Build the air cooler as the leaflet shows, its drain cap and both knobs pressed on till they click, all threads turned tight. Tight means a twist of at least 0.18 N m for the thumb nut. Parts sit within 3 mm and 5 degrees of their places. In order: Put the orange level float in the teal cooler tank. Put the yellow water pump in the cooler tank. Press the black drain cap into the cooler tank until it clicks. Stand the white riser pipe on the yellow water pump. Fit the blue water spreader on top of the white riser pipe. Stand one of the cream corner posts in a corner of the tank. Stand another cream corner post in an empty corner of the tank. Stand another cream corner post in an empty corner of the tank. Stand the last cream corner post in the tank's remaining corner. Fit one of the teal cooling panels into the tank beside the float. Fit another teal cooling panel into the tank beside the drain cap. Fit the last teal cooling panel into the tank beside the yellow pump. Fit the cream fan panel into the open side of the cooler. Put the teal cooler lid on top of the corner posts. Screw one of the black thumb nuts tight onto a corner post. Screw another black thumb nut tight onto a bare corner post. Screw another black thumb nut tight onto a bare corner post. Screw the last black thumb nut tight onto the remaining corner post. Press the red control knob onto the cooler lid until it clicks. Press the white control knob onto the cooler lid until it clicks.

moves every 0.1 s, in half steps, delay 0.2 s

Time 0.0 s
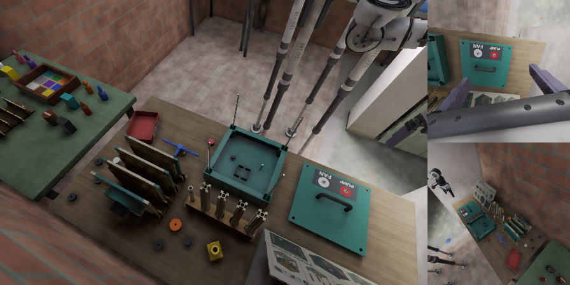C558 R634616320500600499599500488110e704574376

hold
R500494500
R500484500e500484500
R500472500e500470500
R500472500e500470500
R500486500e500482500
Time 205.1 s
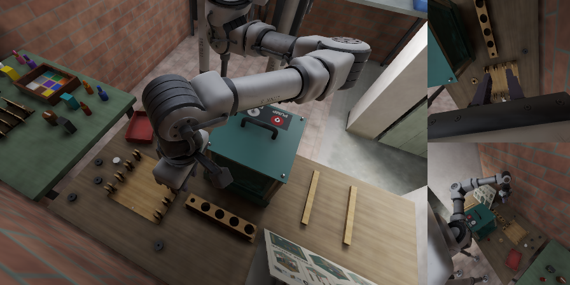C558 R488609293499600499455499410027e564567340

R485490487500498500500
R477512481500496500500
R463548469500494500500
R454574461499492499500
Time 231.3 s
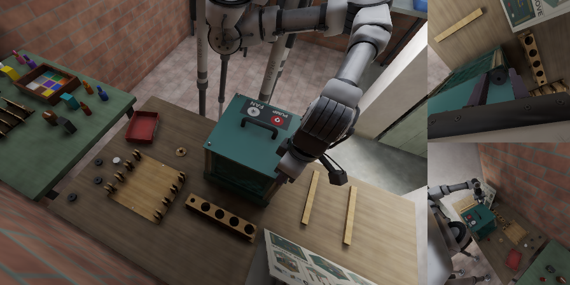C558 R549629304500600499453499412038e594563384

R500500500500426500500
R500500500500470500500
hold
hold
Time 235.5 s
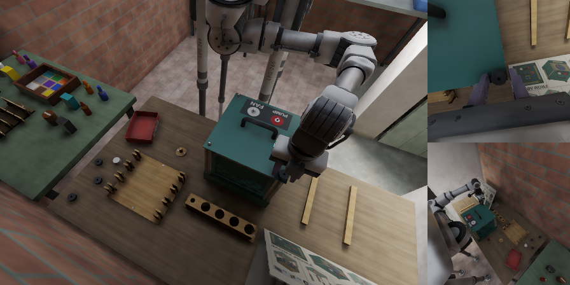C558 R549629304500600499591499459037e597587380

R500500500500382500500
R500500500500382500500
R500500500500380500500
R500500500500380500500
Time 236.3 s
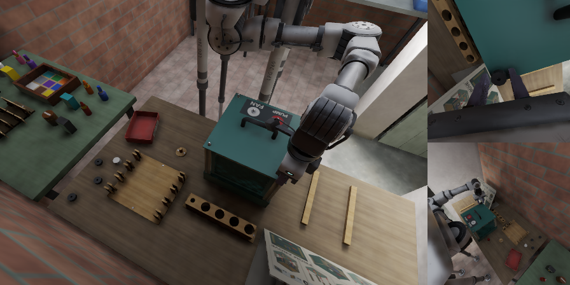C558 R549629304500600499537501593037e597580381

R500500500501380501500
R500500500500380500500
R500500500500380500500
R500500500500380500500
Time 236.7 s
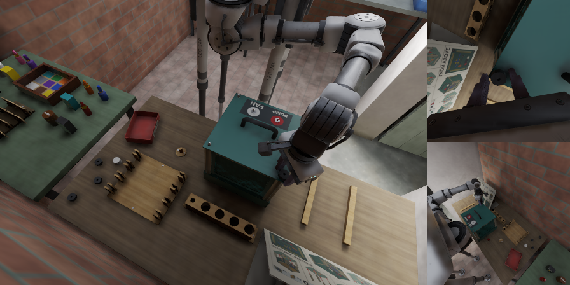C558 R549629304500600499453501588037e596575382

R500500500500380500500
R500500500500380500500
R500500500500380500500
R500500500500380500500e494478503
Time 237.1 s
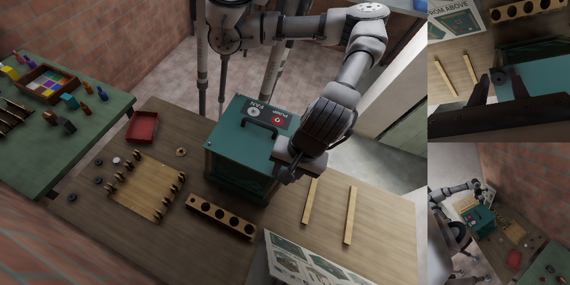C558 R548629304500600499401500511037e595569382

R500500500500382500500
R500500500500382500500
R500498500500380500500e497488503
R500500500500388500484e501502501
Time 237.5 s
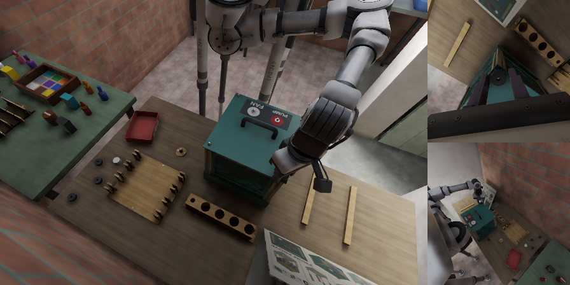C558 R549629304500600499420500441037e594563383

R500500500500428500500
R500500500500470500500
hold
hold
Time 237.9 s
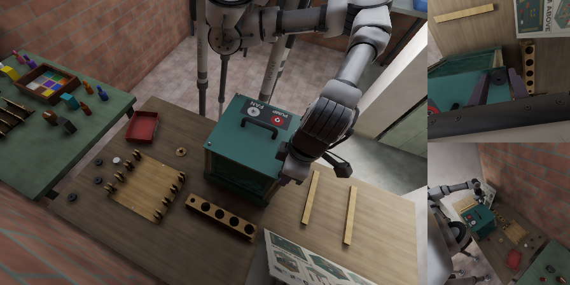C558 R548629304500600499462499408037e594563383

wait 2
R500500500500500500493
hold
R500500500500500500504
hold
R500500500500508500500
R500500500500548500500
R500500500500592500500
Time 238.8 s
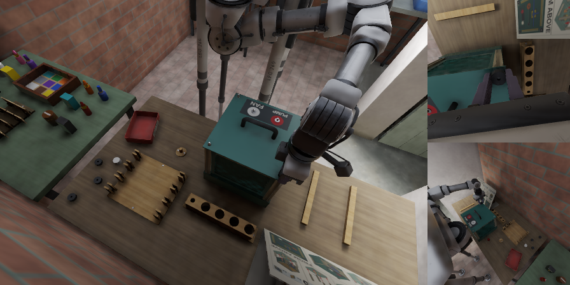C558 R548629304500600499460499408026e594563383

R500500500500616500500
R500500500500620500500
R500500500500620500500
R500500500500620500500
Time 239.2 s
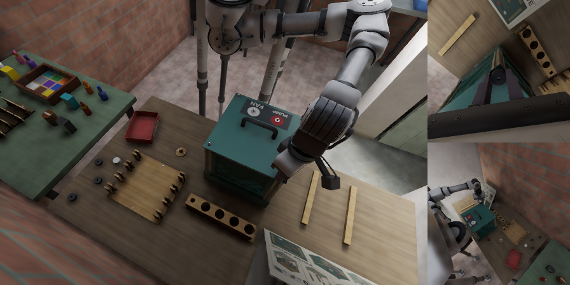C558 R548629304500600499409500459026e595569383

R500500500500620500500e507534496
R500500500500620500500
R500500500500620500500
R500500500499620501500
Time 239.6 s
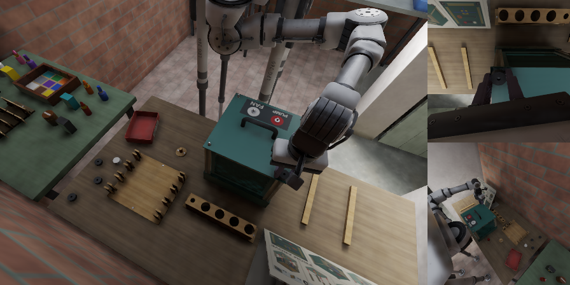C558 R549629304500600500410500543026e596575382

R500500500499620501500
R500500500500620500500
R500500500500620500500
R500500500500620500500
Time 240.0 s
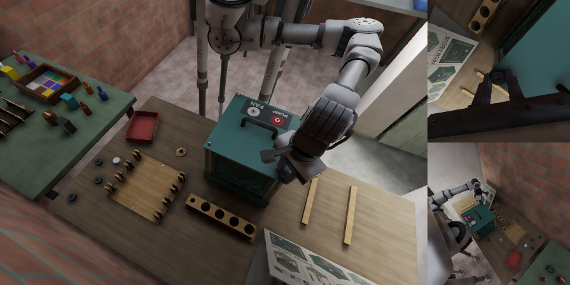C558 R549629304500600499474501596026e597580381

R500500500500620500500
R500500500500620500500
R500500500500620500500
R500500500499620501500
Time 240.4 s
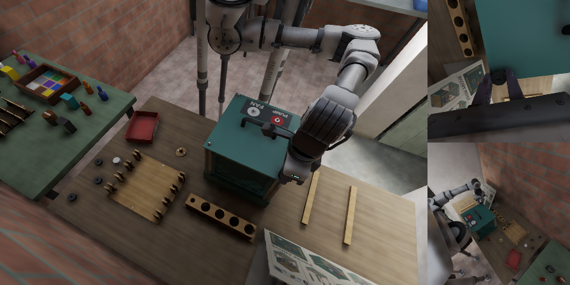C558 R549629304500600500556500583026e597583380

R499498501499620501500e500494503
R499498501500616500500e501480507
R500500500500472500500e499508496
R501500499500426500490
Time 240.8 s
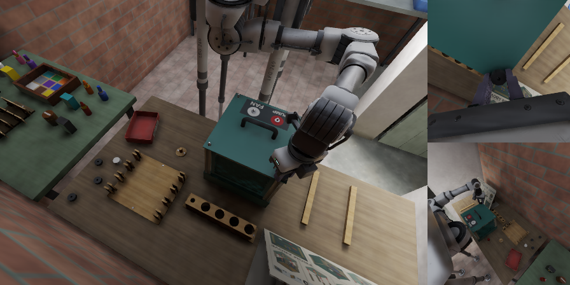C558 R548629304500600499599500514028e597583381

R501500499500444500490
hold
R500500500500500500494
R500500500500512500500
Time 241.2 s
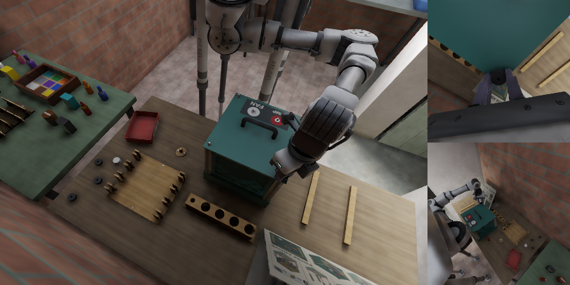C558 R549629304500600499589500545025e597585380

R500500500500548500500
R500500500500574500500
R500500500500554500500
R500500500500522500500
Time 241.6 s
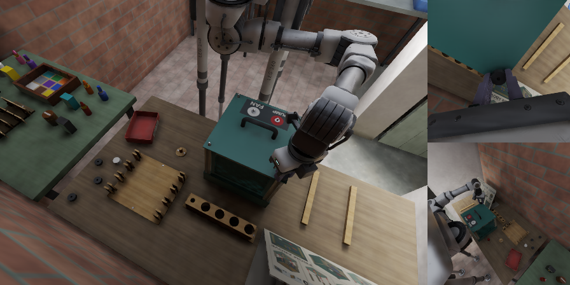C558 R549629304500600499598500519026e597586380

hold
R501500501500504500500
hold
hold
R501500501500502500512
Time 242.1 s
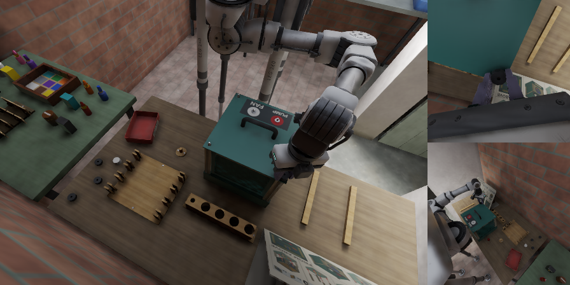C558 R549629304500600499599500511026e597586380

hold
hold
hold
R500494500500500500500
R499476499500494500500e498462504
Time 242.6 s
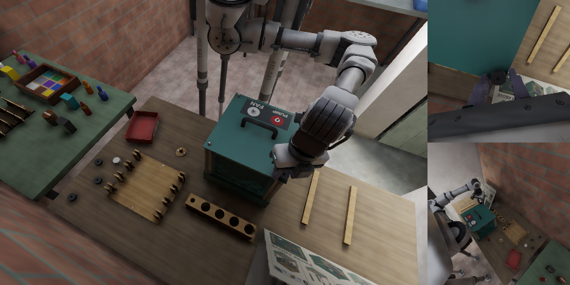C558 R549629304500600499599500510038e597586380

R499452499500484500500e493436501
R500422500500466500500e491428505
R496406501500448500500
R487410501500440500500
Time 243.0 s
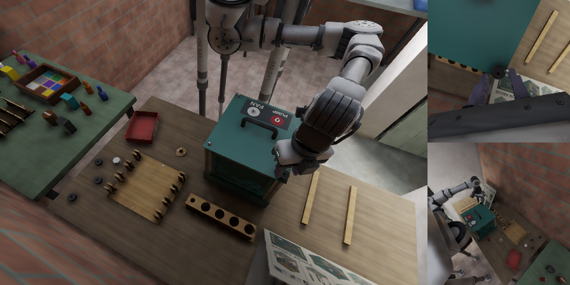C558 R549620304500600499597500522038e596576381

R473428500500438500507
R452458501500438500500
R429486503500438500500
R409514502500438500500
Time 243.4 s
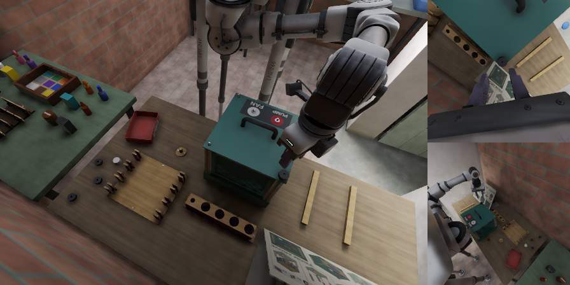C558 R543605304501600499578500562038e592564379

R399530503500436500500
R394536505501436501500e469496442
R392536504501436501500e466508433
R394538502499436501500e459506432
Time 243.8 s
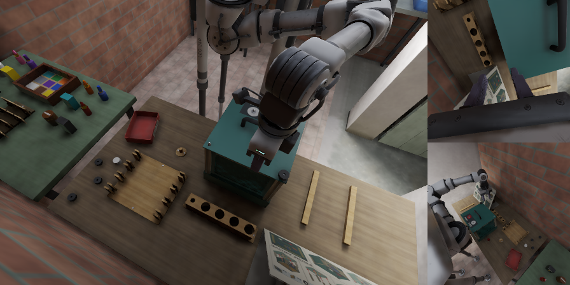C558 R520610305500600500538500592045e586559369

R394538502499436501500e454512429
R392536504500436500500e448510428
R394536502500436500500e439508428
R394536502500436500500e437518428
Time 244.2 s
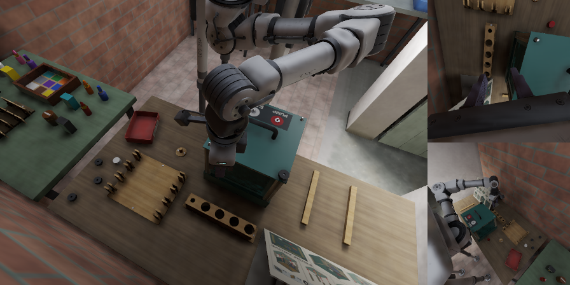C558 R500617305500600500499501600045e577561354

R392536504499436501500e432518432
R392536504499436501500
R395536504499436501500
R395536504499436501500
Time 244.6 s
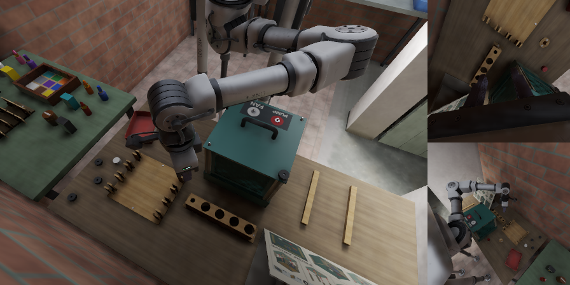C558 R477625306500600499454501589045e562563339

R394536502500436500500
R394536502500438500500
R394538502499438501500
R392536504499436501500
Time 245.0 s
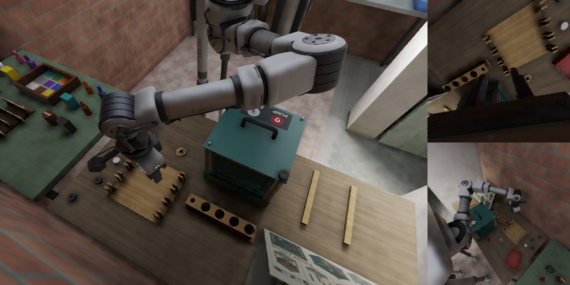C558 R455633306500600500420501560045e542562329

R392536504499436501500
R394536502500436500500
R395536504500436500500
R395536504499436501500
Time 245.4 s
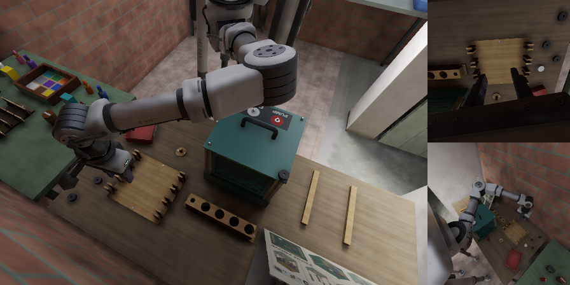C558 R433640306500600500402500518045e520565323

R395538504499438501500
R394538502499438501500
R392536504499436501500
R392536504499436501500
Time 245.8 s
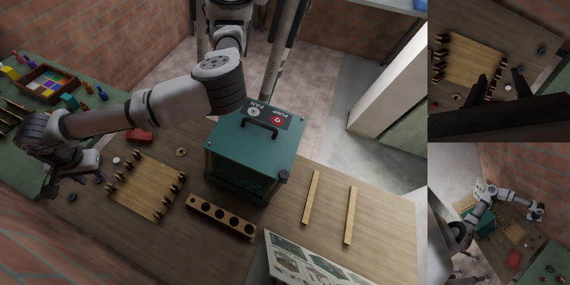C558 R410648307500600500404500473045e498570323

R394540502500438500500
R401552501500442500500
R412568502499448501500
R436586501499460501500
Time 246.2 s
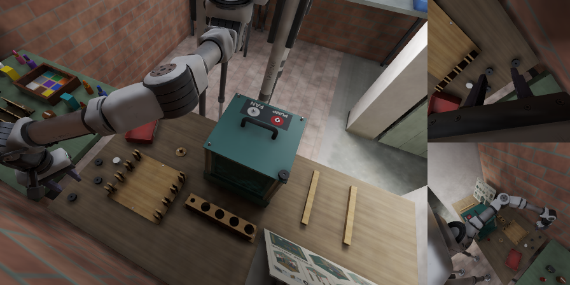C558 R388657308500600500425500434045e474579328

R462590500499476501500
R483574496499488501500
R496550498
R500524500500500500500
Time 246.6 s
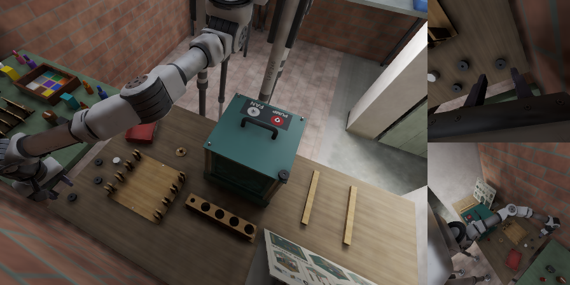C558 R378673308499600499440499420045e462591333

hold
hold
R500512500
R499524499
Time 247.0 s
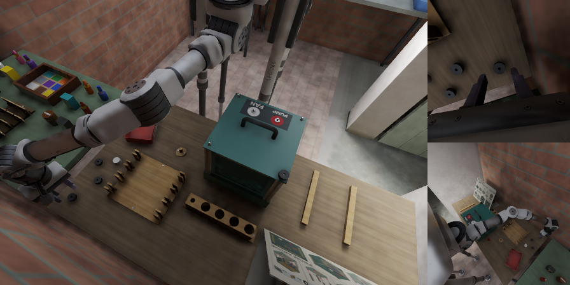C558 R378677308500600499440499420045e462593334

R499538501
R497540500
R500538500
R500528500
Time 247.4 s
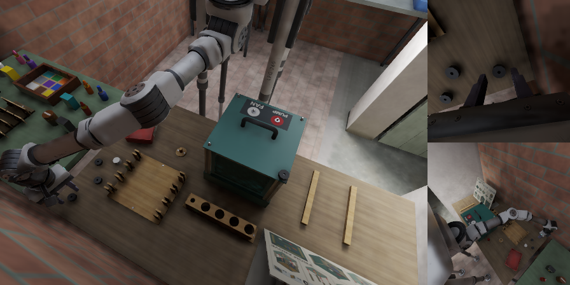C558 R378683308500600500440499420045e460597335

R500518500
R500508500499500501474
hold
R500498500500498500500
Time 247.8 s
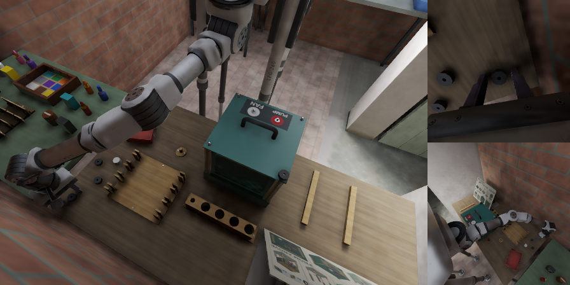C558 R378688308499600499440499420045e460600336

R500500500
hold
hold
hold
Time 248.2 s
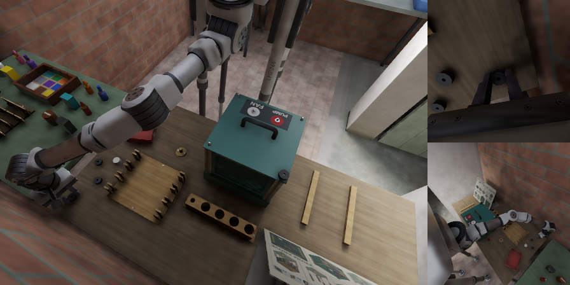C558 R378687308499600499441499420026e460600336

hold
R500480500500500500490
R503458500
R506432500
R515420502500498500500
R539424507500494500500
R567436511501490499500
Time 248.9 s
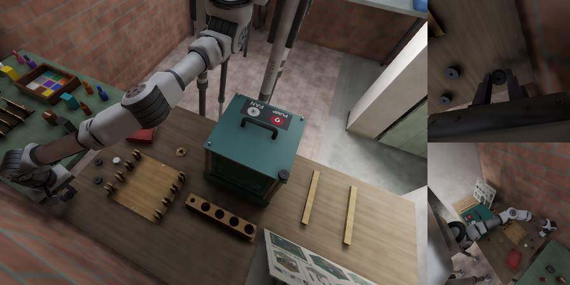C558 R379677308499600499441498419026e464591333

R589446514501488499500
R598448516501486499500
R603450517501486499500
R603450517501486499500
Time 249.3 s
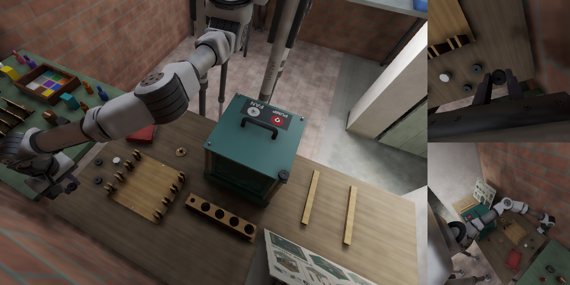C558 R393664310499600498447498415026e482577325

R603450517501486499500e602446490
R603450517503486500500
R601450516503486500500
R601450519501486499500e604460510
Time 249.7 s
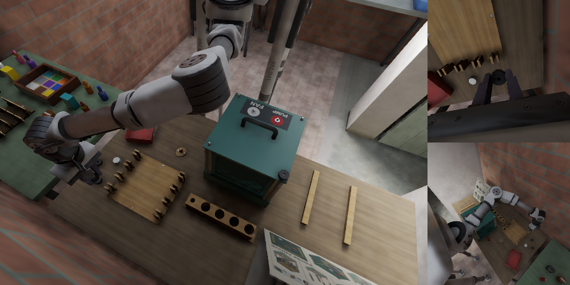C558 R415654314499600498456498410026e503565323

R601450519501486499500e608478512
R601450516501486499500e616502511
R601448516500486500500e614498521
R601448516500486500500e614506526
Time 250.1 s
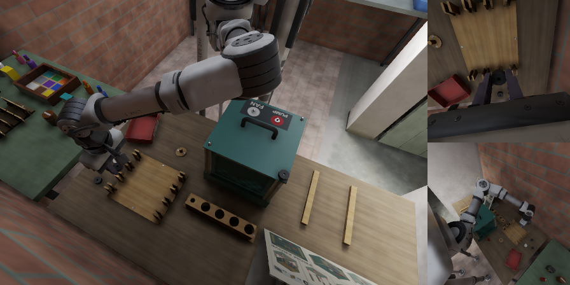C558 R436644318499600499465499406026e526559326

R601450516501486499500e609498536
R601450516501486499500e603488547
R601450516501486499500e601482557
R600448517501486499500e604510554
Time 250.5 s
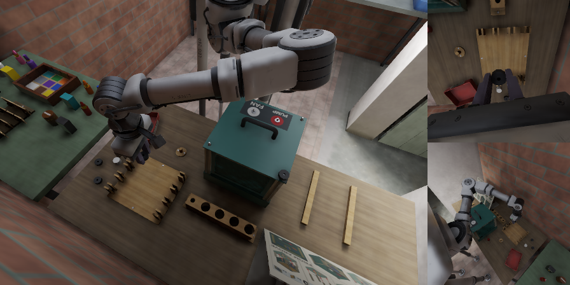C558 R457633322499600499474499403026e549558334

R601448516501486499500e598516559
R601450516500486500500e593506572
R598452516500486500500
R591454514501488501500
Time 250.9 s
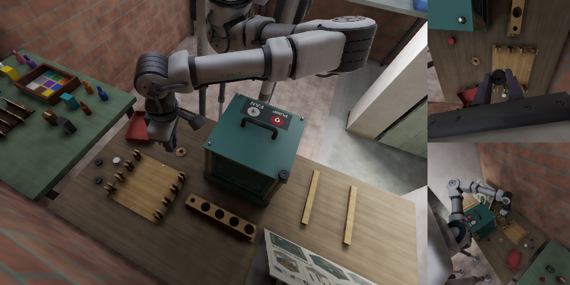C558 R481621326500600499486499401026e569559348

R575470510503490500500
R556490508501492499500
R532514506
R515528502500498500500
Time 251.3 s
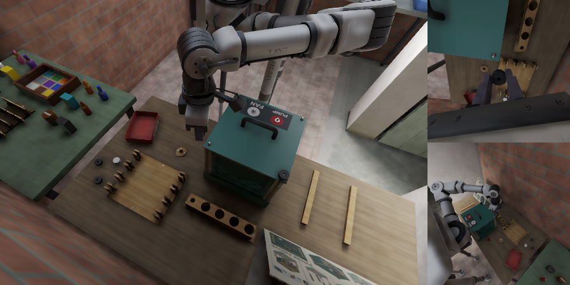C558 R496615329499600499493499400026e582559362

R506522500
R501508499
hold
hold
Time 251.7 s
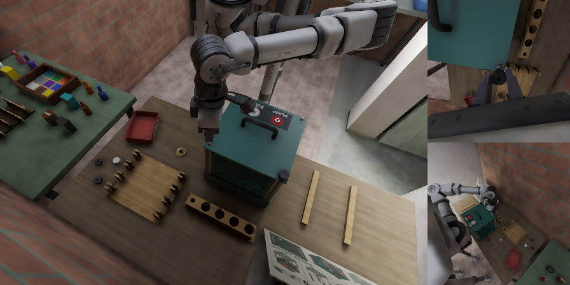C558 R499619329500600499494499400026e583560363

R500516500
R500532500
R500538500
R500534500
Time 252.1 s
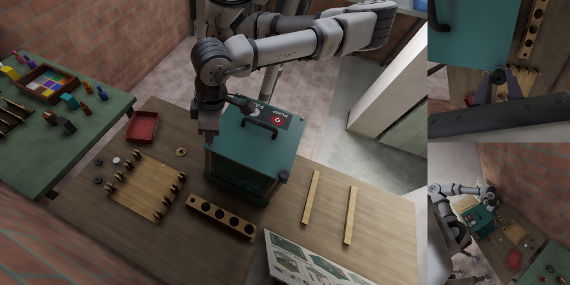C558 R499623329500600499494499400026e583561363

R500528500
R500520500500508500500
R500512500500548500500e503532489
R500504500500594500500
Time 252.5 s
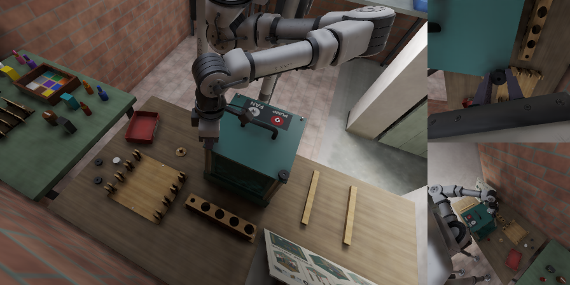C558 R499628329500600499492499400026e584564362

R500502500500618500500
R500502500500622500500
R499502501500622500500
R499502501500622500500
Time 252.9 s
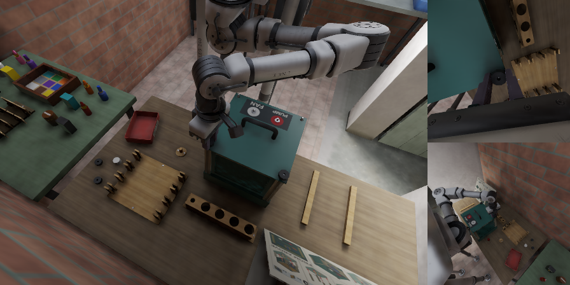C558 R499628329500600499427499432026e585572359

R499502501500624500500e499546487
R499502501500624500500
R499502501500624500500
R499502501500622500500e499516496
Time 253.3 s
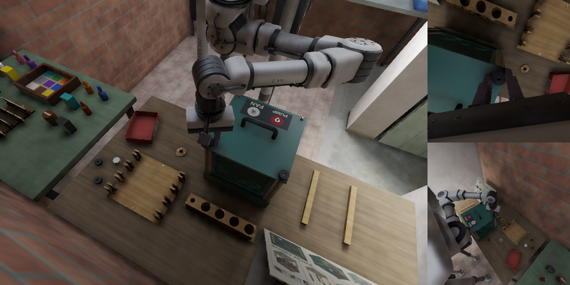C558 R499628329500600499401500513026e585580357

R500502500501622499500e499496499
R501502501501624499500
R501502501500624500500e500510500
R501504501500622500500e500496503
